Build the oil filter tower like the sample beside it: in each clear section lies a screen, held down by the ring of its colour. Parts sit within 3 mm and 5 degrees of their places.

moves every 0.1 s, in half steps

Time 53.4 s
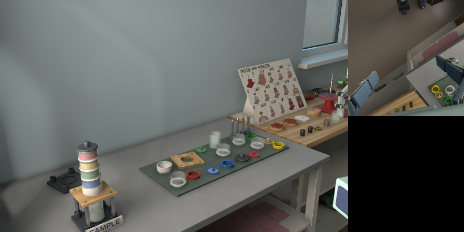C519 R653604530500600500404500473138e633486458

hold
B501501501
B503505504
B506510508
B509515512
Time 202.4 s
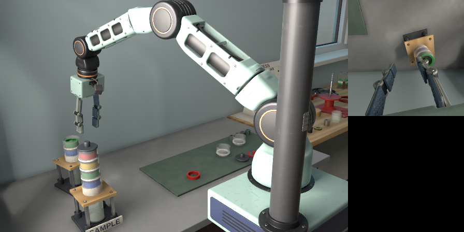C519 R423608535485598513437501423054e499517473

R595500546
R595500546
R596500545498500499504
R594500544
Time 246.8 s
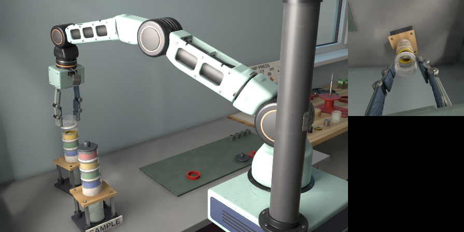C519 R406599528485598512437500422057e491527472

R502500501
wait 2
R500500500
R500502500
R500508500
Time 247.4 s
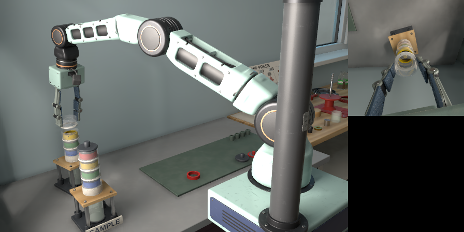C519 R406599528485598512437500422057e491527472

R501514498502500501500
R501516498
R500512500
R498512499
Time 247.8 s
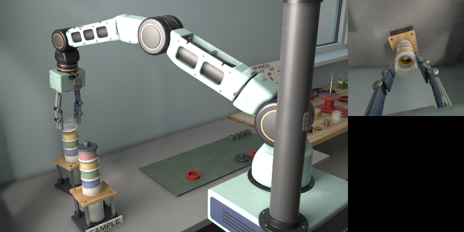C519 R406602527485598512437500422057e491526471

R498510499
hold
hold
hold
R500500500500500500511
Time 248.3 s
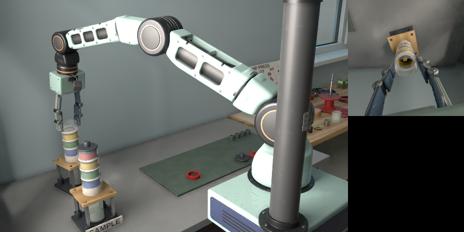C519 R406603527485598512437500422057e491527471

hold
hold
hold
R500490500
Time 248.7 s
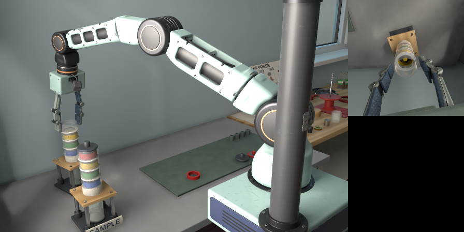C519 R406603527485598512437500422069e491527471

R501470498
R512452503500500500497
R533444509
R560456517500500500494
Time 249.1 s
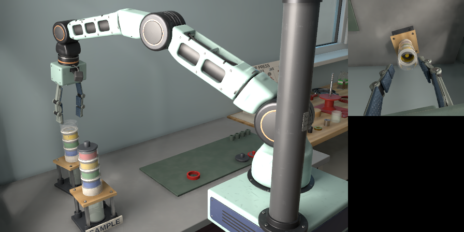C519 R409595528485598513437500422066e494522471

R585480522
R600500527498500499496
R606506529
R604506528500500500495
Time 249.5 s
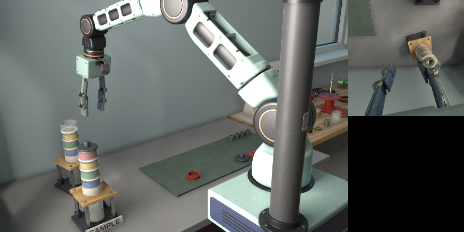C519 R430593534484598512437500422057e508506470

R605508526
R605508526499500497495e550462492
R605510526
R604510528499500497496
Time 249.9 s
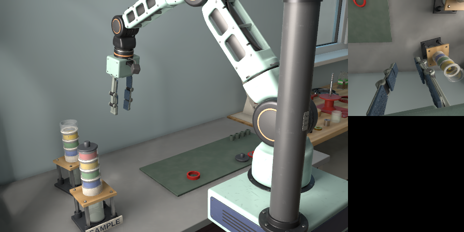C519 R452594540484598512437500422047e520497469

R606510529
R604512528500500500496
R602516527
R602520527498500499497
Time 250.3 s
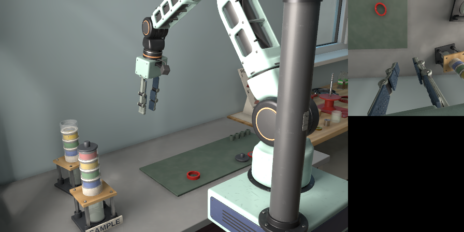C519 R475597546484598513437500422039e530493470

R602524527
R600530527501500498497
R598532526
R596536525
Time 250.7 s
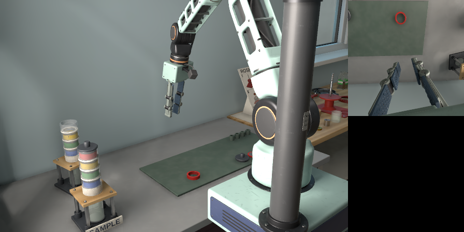C519 R497603552485598513437500422033e539492472

R596540527
R594544526498500499497
R592548525
R592550525
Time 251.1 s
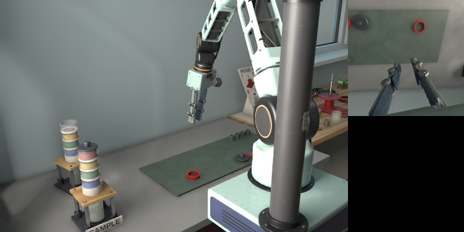C519 R518613558485598512437499422030e546494479

R592550525
R592550525500502500497
R594552526
R590550524
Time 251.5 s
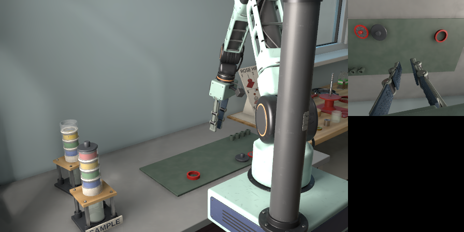C519 R539624563485598512437499423027e555500487

R588550523
R592550525503500499497
R592550525
R590548524
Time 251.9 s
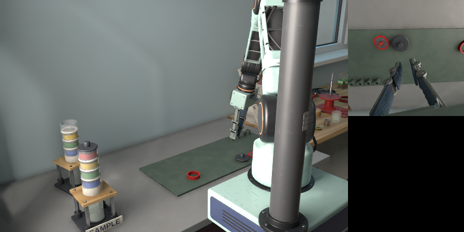C519 R559635569485598512437500423024e565507495

R590550524
R578548521
R551544513
R525532507
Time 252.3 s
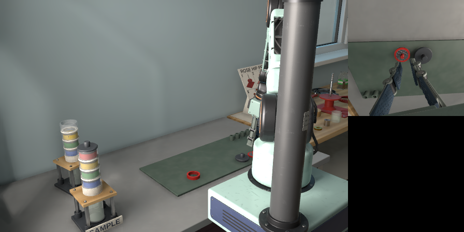C519 R575646573484598512437500422024e575517501

R507516503501500498500
R502504501
hold
hold
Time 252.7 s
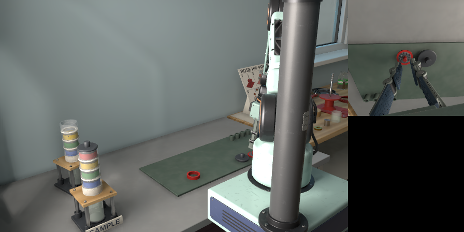C519 R576648573485598512437500422024e576518502

R499514502
R501526503
R501532503
R502524501
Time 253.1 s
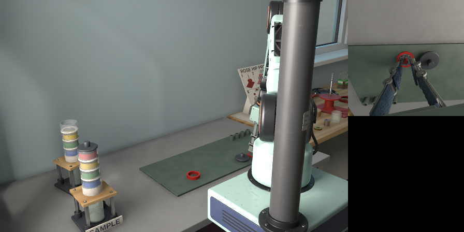C519 R576652574485598512437500422024e576521503

R500518500
R500510500500500500500
hold
hold
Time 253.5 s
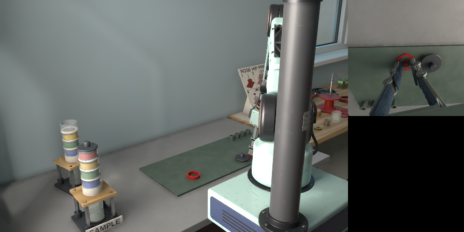C519 R576655574485598512437500422024e577523504

R500500500500500500485
hold
hold
hold
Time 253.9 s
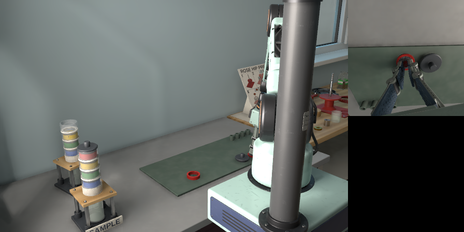C519 R576655574485598512437500422011e577523504

hold
hold
R496474498
R488448497
R465432490
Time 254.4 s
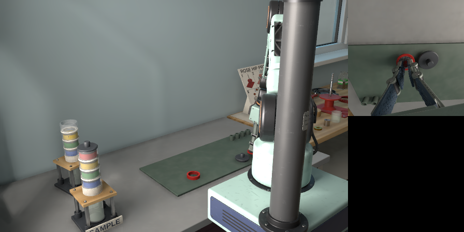C519 R575649573485598513437500422011e576519502

R438432482
R420434478
R414440476
R413442477
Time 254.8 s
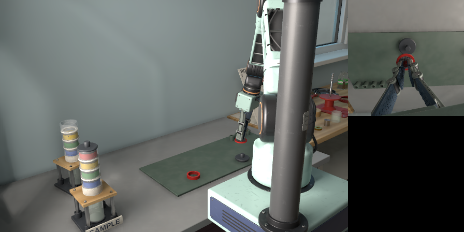C519 R559635569485598513437501423011e566507495

R413442477
R412442477
R412442475
R414442476
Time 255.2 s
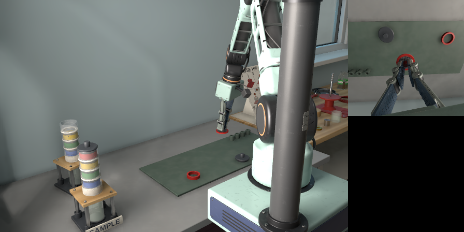C519 R540622564485598513437501422011e556499486

R414442476
R413442477
R413442477
R412442477
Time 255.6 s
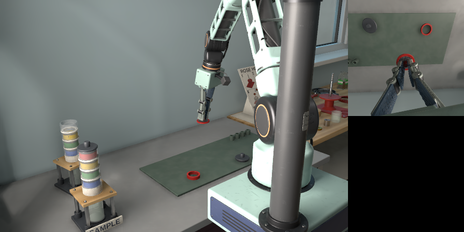C519 R521609559485598512437500422011e548493477

R412444477
R410450476
R407452477
R406458474500500500500
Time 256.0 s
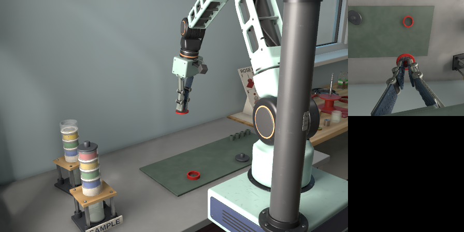C519 R501598553485598512437500422011e541490471

R402464474
R400472473
R398478473
R398484473
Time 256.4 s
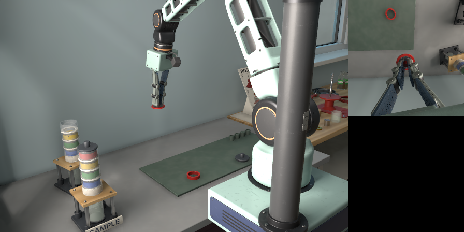C519 R479591547486598512437500422011e534491469

R398488473e451518497
R397494474
R394498471
R396500472
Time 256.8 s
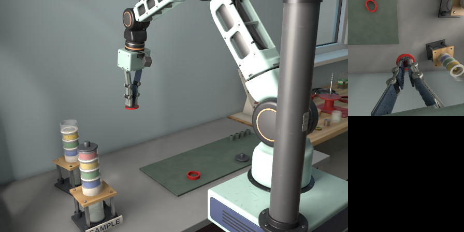C519 R456589541486598512437500422011e522496469

R396500472
R395500474
R395500474
R394500473
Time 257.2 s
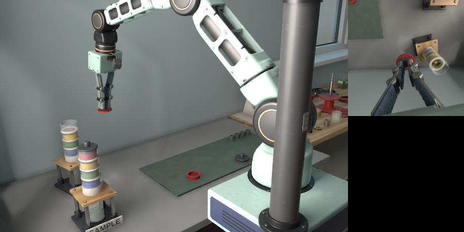C519 R434589535486598512437500422011e510505470

R394500471
R396502472
R404502475
R431512483
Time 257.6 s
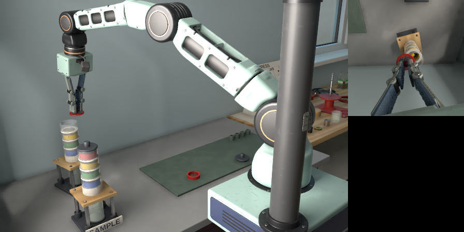C519 R411590528486598512437500422011e494521471

R461522493
R483516499
R496508500
R500502500
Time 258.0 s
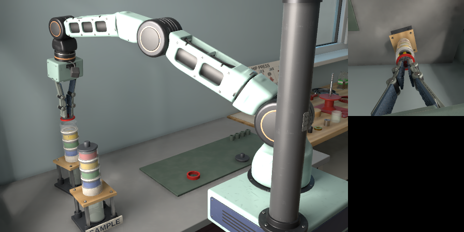C519 R406593527486598512437500422011e491527472

hold
hold
R499508502
R499516502
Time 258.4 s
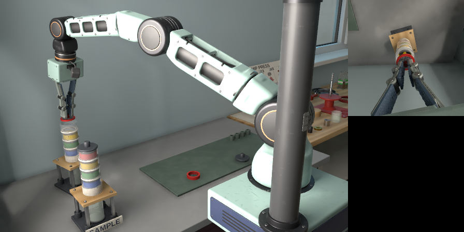C519 R406594527485598512437500422011e491527472

R499520502
R499516502
R500520500
R500526500
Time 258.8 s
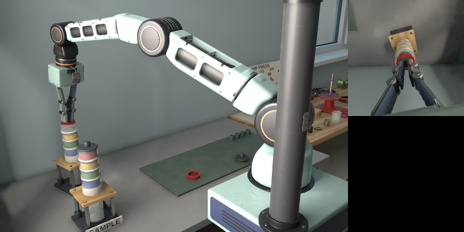C519 R406598527485598512437500422011e491527472

R500526500
R501524498
hold
R500504500
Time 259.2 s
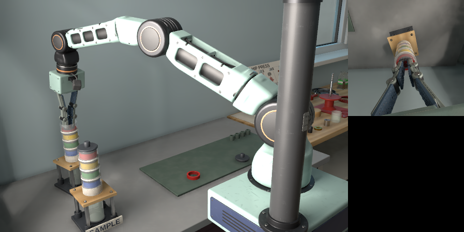C519 R406603527485598512437500422011e490527472

hold
hold
R500500500500500500505
hold
hold
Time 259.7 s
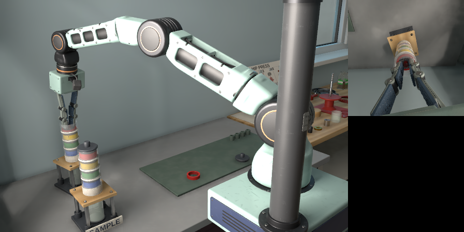C519 R406603527485598512437500422016e491527472

hold
R500496500
R500478500
R504458500
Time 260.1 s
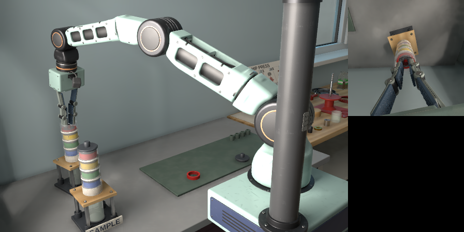C519 R406600527485598512437500422016e491527472

R520448500
R541454501500500500496
R573476505
R597498505500500500494
